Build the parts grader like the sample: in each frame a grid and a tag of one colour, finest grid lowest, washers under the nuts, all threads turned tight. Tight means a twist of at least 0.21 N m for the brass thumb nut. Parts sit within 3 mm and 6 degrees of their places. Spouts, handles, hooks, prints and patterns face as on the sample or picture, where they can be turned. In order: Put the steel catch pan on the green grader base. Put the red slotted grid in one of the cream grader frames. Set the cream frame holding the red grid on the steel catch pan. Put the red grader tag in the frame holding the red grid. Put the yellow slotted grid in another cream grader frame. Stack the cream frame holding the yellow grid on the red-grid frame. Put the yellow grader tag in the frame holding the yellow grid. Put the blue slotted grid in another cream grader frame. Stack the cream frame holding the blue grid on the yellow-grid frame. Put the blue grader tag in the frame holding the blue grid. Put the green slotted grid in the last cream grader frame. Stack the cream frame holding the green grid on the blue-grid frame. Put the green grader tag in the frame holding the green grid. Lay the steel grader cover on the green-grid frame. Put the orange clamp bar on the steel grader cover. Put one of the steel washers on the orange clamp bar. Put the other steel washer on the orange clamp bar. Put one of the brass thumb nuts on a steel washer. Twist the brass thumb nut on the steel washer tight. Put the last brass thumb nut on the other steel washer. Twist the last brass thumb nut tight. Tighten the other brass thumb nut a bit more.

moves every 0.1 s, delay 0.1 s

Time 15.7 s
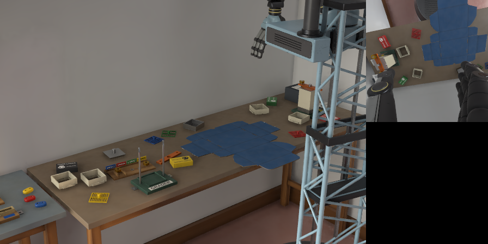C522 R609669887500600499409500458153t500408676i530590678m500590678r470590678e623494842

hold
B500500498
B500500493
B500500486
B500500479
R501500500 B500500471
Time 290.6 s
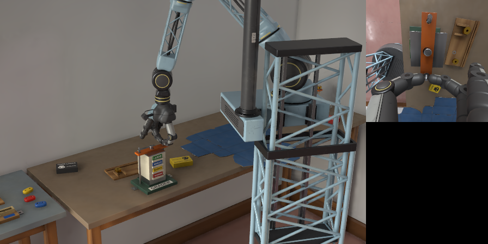C522 R481730752500600500438500578008t500482658i530608670m500513660r470606672e520551751

hold
hold
Rt500502499i500502498m500497499r500504497
Rt500501500i500501499m500499500r500501499
Rt500499500i500501499m500501500r500501500
Ri500503498
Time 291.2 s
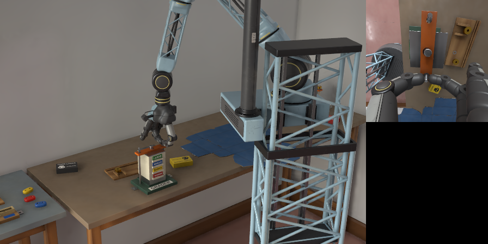C522 R481731752500600500438500578008t500482658i530605672m500513660r470604673e519552751

Rt500498500m500502500
Rt500498500r500501499
Rt500497500i500508495m500504500r500505497
Rt500499500r500512492
Ri500511492r500512491
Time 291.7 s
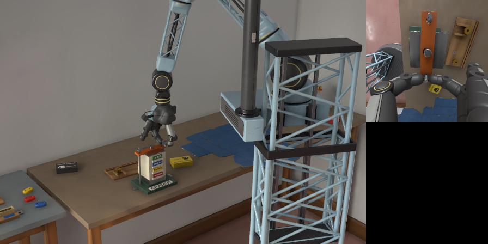C522 R481731752500600500438500578014t500480658i530607671m500516660r470609670e519552751

Ri500508494
Ri500513490r500505496
Rr500505496
Rr500505496
Rr500505496
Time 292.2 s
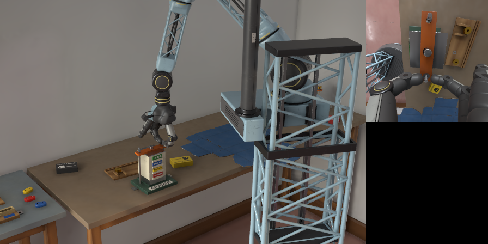C522 R481731752500600500438500578015t500480658i530619662m500518660r470617664e519552751

Ri500505496r500505496
R500499500r500505495
R500493500r500504496
R501486500r500504496
R501481500
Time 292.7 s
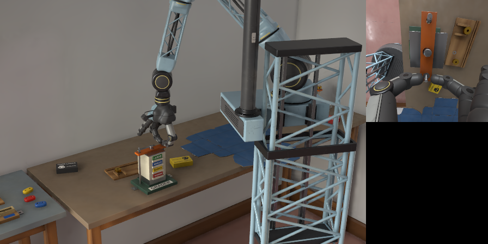C522 R481729752500600500438500578015t500480658i530625657m500518660r470620661e521550750

R501482500
R500489500
R500496500
hold
hold
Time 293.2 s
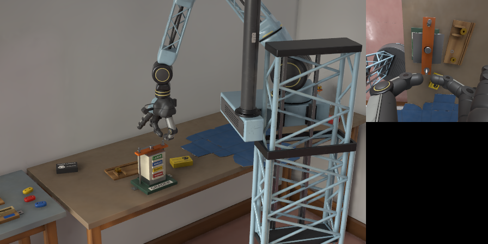C522 R482723752500600500438500578015t500480658i530625657m500518660r470621661e525546750

R500491500
R499481501500501500500
R496473504500502500500
R492474507500504500500
R483485513500508500500
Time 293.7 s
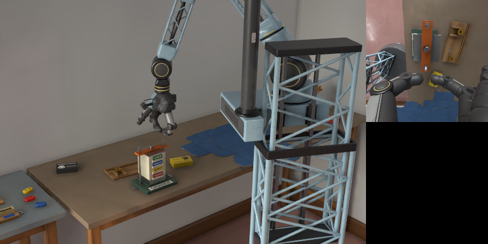C522 R480716753500600500440500580015t500480658i530625657m500518660r470621661e532541750

R475499518500512500500
R467515524500515500500
R463528527499516500500
R464537528500517500500
R467541526500516500500
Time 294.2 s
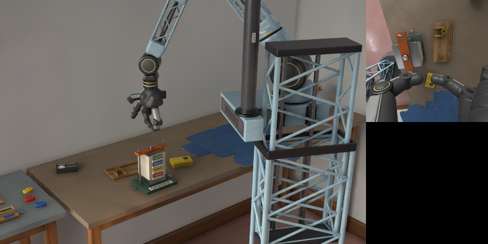C522 R465721764500600499460501592015t500480658i530625657m500518660r470621661e520552755

R473544519501512501500
R481547514501509501500
R490548508
R496548502
R500547500
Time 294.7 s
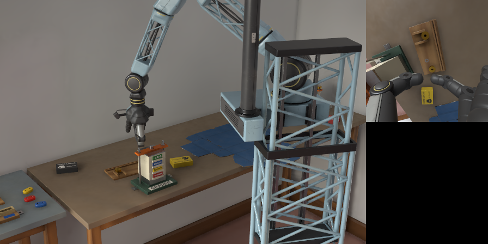C522 R455744772501600500476500597015t500480658i530625657m500518660r470621661e504572760

R501544500500500501500
R501534500
R501522500
R501510499
hold
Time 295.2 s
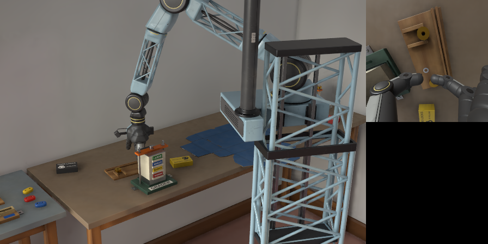C522 R455761772501600500476500597015t500480658i530625657m500518660r470621661e497584762

hold
hold
R500507499
R500516499
R500519499
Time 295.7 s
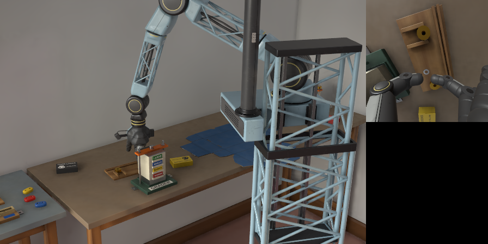C522 R455765771500600500476500597015t500480658i530625657m500518660r470621661e495587762

R500514500501500501500
R500507500
R500502500
hold
hold
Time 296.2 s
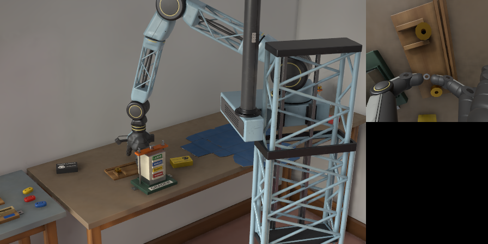C522 R455768771499600501476499597015t500480657i530625657m500518660r470621661e494590761

Rt500503501m500497501r500504496
Rt500504501m500495501
Rm500495500
Rt500504500m500495500
Rt500499500m500499500
Rt500500499i500497502m500496498r500503497
Rt500501498i500493506m500495497r500499501
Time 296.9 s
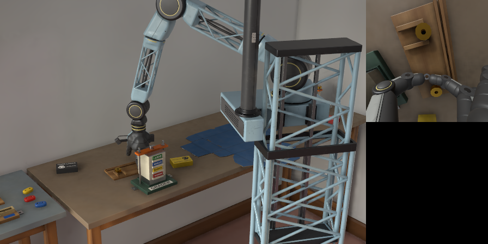C522 R455768771499600501476499597008t500483658i530625657m500514660r470620661e494589761

Rt500502499i500493506r500496503
Ri500492506r500495504
Ri500492506r500495504
Ri500492506r500495504
Ri500492505r500497502
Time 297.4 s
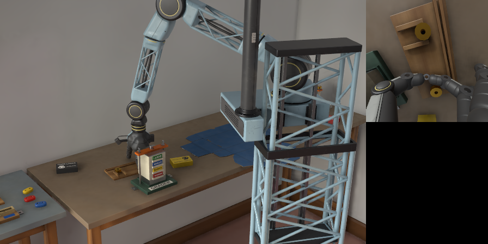C522 R455768771499600501476499597008t500483657i530613666m500514660r470614666e494590761

Ri500492505r500498501
hold
Ri500493504r500497502
R501500500i500494503r500495503
R501497500
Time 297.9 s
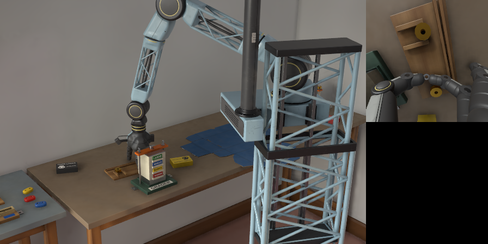C522 R455768771499600501476499597008t500482657i530606671m500513660r470609669e494589761

R501494500t500503499i500494503
R500491500r500496502e506493507
R500489500e506492505
R500488500r500496502e506491502
R501491499r500496502e504492499
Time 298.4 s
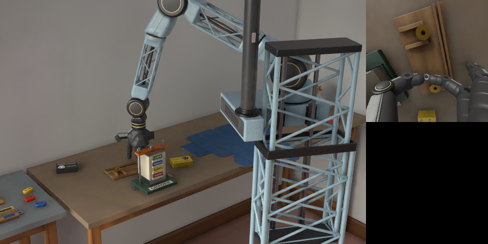C522 R455764771499600501476499597008t500482658i530600674m500513659r470604672e495587762

R500495500e502496500
Re500499501
hold
hold
R501490500
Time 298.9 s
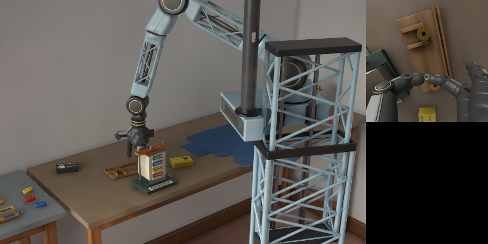C522 R455763771499600501476499597008t500482658i530600674m500513659r470600674e496585762

R501478500
R501462500
R501452499
R501443494500498499500
R502440487499496499500
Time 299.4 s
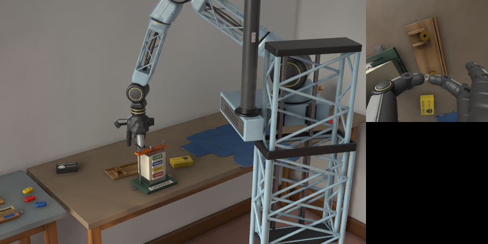C522 R455743770499600501475499597008t500482658i530600674m500513659r470600674e505569759

R502441476499492499500
R503444468500490499500
R504449460500487499500
R504454455500485499500
R504462453499484499500
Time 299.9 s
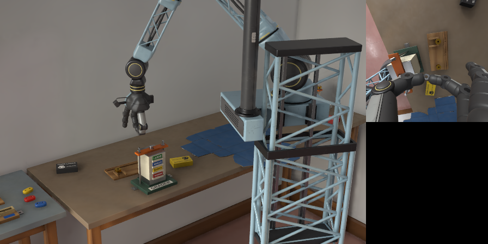C522 R457716754499600501457499590008t500482658i530600674m500513659r470600674e521549748

R504470453499485499500
R504485459499487499500
R503500468500490500500
R502519479500493500500
R500530487499496500500
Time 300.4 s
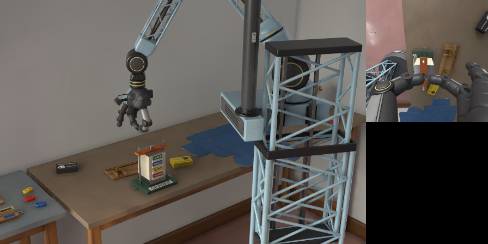C522 R458709736499600501440499580008t500482658i530600674m500513659r470600674e525544741

R500530494499498499500
R500522499
R501511500
hold
hold
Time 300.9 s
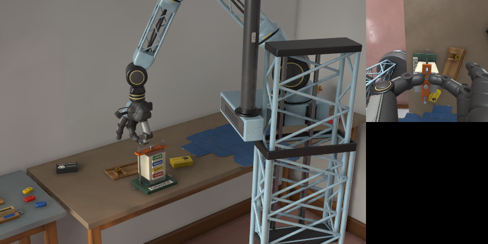C522 R459721734500600500438500578008t500482658i530600674m500513659r470600674e517551740

hold
R500505501m500496499
R499510501
R499512501
R500509500
hold
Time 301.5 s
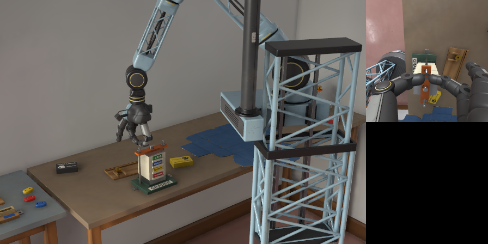C522 R458724734500600500438501578008t500483658i530600674m500513660r470600674e514554740

R501501501
R500500501
hold
hold
R500501500
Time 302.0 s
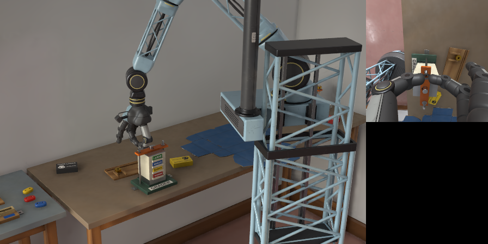C522 R458725734500600500438500578008t500483658i530600674m500513660r470600674e514554740

R500503500
R500504500
R501504500
R501505500
R501506500
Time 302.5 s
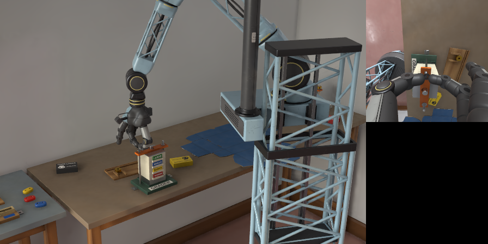C522 R458726734500600500438500578007t500483657i530600674m500513660r470600674e513555740

R500508500t500503499m500495498
R500508500
R500508500
R500506500
hold
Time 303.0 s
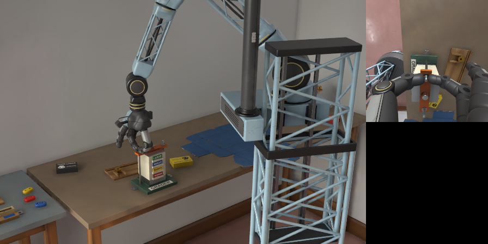C522 R458730734500600500438500578006t500483658i530600674m500512660r470600674e510557740

R500501500
hold
hold
Rt500502500m500498499
Rt500501500m500499500
Rt500499500m500501500
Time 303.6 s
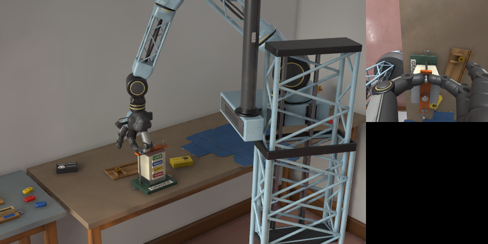C522 R458731734500600500438500578006t500483658i530600674m500512660r470600674e510558740

hold
Rt500498500m500502500
Rt500498500m500502500
Rt500496500m500504500
hold
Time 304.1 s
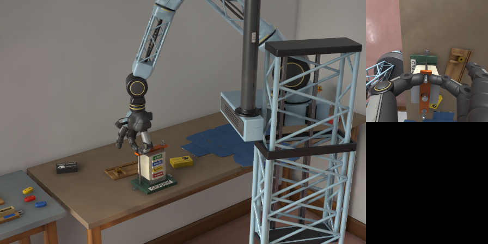C522 R458731734500600500438500578010t500481658i530600674m500514660r470600674e510558740

Rt500498500i500507496m500504500r500507496
Rm500502500
Rt500501500
hold
hold
R501493500
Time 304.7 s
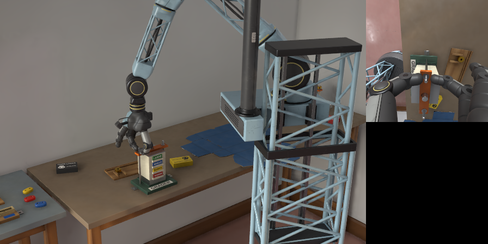C522 R458731734500600500438500578015t500479658i530606670m500518660r470607670e510558740

R501485500
R500480500i500507496r500507496
R500482501i500511493r500512492
R500489501i500513491r500513491
Ri500510492r500509492
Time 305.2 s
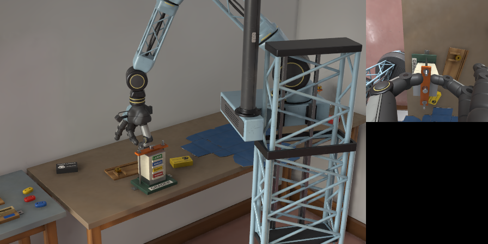C522 R458724734500600500438500578015t500479658i530615665m500518660r470616664e514553740

Ri500507494r500506495
Rr500505496
R500499500t500499500i500503498m500502500
R501490500t500495500m500505500r500503497
R501480501t500492500m500508500
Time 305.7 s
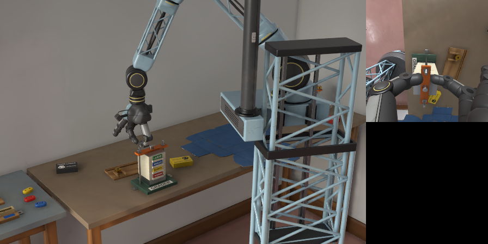C522 R458723734500600500438500578017t500479658i530624657m500519660r470623659e515553740

R501472507500499500500t500490501m500510500r500503497
R502471515500498500500t500493500e522485512
R502481529500496500500e518491520
R503494541500494500500e510499527
R504510550500493500500e500508533
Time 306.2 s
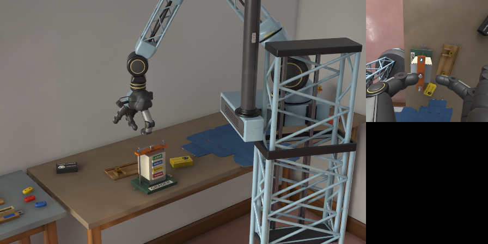C522 R459712743500600500435500576037t500469658i530625657m500529660r470622659e524546744

R504522554500492500500t500499500e494516537
R505531554500492500500e490522539
R504536552500493500500e488526538
R504540545501494500500e485529533
R504544537501495500500e482532529
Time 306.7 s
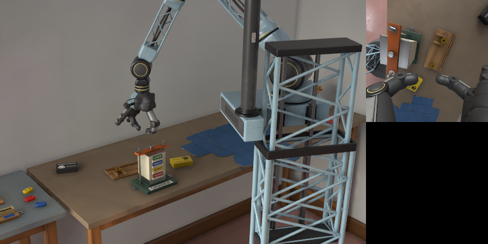C522 R461727771500600500425501566038t500468658i530625657m500530660r470622659e519558766

R502548526501496501500e479534522
R501550518e475537515
R500550508e474537507
R500545502e475534502
R500535499e480526498
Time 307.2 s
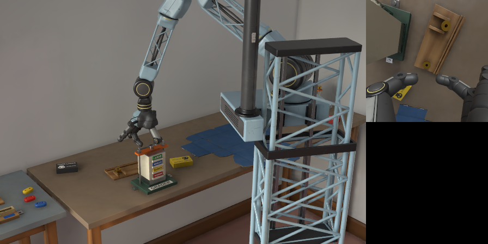C522 R461750779500600500422500563038t500468658i530625657m500530660r470622659e510573774

R500523499e487517498
R501511500e493509498
R501503500500500500500e498503499
R500499500
R499499499
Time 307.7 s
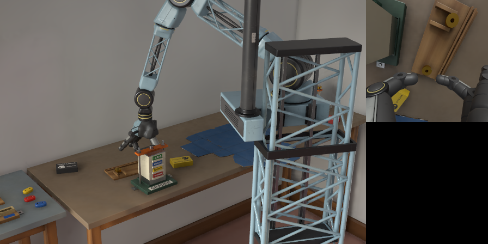C522 R462758779500600500422500563038t500468658i530625657m500530660r470622659e504581774

hold
hold
R500507500500503500500
R499515500500506501500
R500519501500505501500
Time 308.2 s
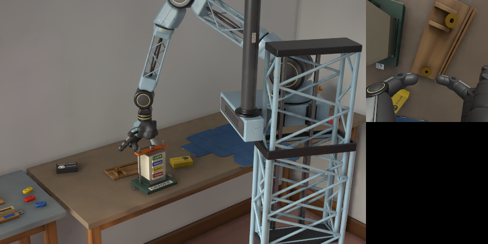C522 R461761779500600500425500566038t500468658i530625657m500530660r470622659e503583774

R501516501
R501509501
hold
hold
hold
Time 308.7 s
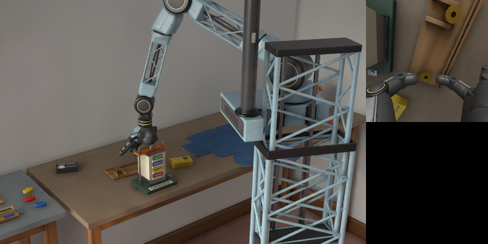C522 R461765779499600500426499567038t500468658i530625657m500530660r470622659e501587774

Rt500502500m500498499r500503498
Rt500505500m500495499
Rt500505500m500495500
Rt500504500m500495500
Rt500503500m500496500
Rm500495500
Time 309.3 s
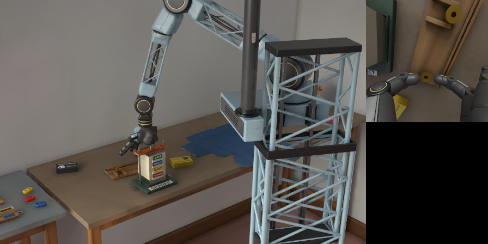C522 R461765779499600500426499567029t500473658i530625657m500525660r470624657e501587774

Rt500503500m500495500
Rt500503500m500495500
Rt500504500m500495500
Rt500501500m500495500
Rt500501499i500499501m500498499r500499501
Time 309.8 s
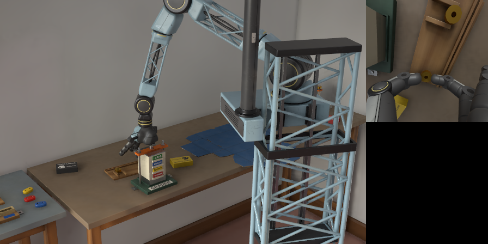C522 R461765779499600500426499567020t500476658i530625657m500519660r470625657e501587774

Rt500502498i500497503m500496497r500495505
Ri500494505r500493506
Rt500504498i500494505m500494498r500493506
Ri500495504m500494498r500494504
Rt500505498i500493506m500493497r500493505
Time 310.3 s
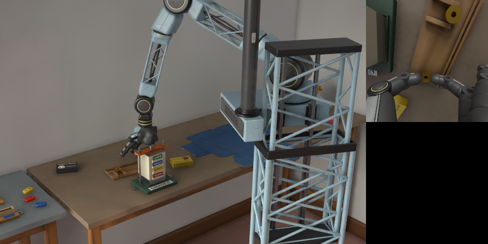C522 R461765779499600500426499567019t500476658i530618663m500518660r470617664e501587774

Ri500492506m500492497r500492506
R500499500t500506497i500492506m500492496r500492505
R500491500i500494504r500492505
R501480500i500495503r500493504
R501464500r500492504
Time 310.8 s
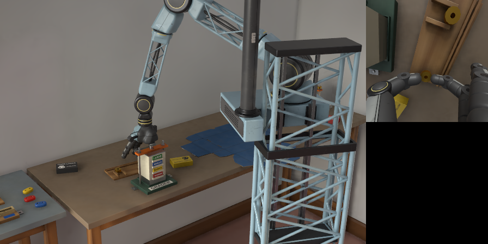C522 R461763779499600500426499567019t500476658i530608670m500518660r470606671e501586774

R500452499i500496502
R499443494500498499500i500496502r500494503
R499440486500495499500i500495502r500495502
R499442477500492499500i500495502r500496502
R498445468500489500500t500506498i500495502
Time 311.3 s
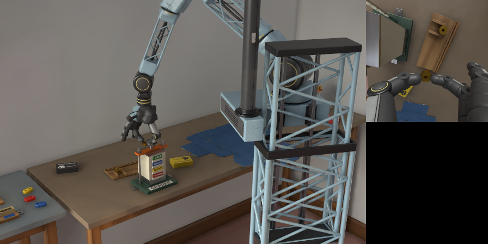C522 R461738776499600501423499564019t500476658i530601673m500518660r470596675e513567770

R497450462500487499500i500494503
R497453457499485499500
R497456454499484499500
R497460453500483499500
R497466451500483499500
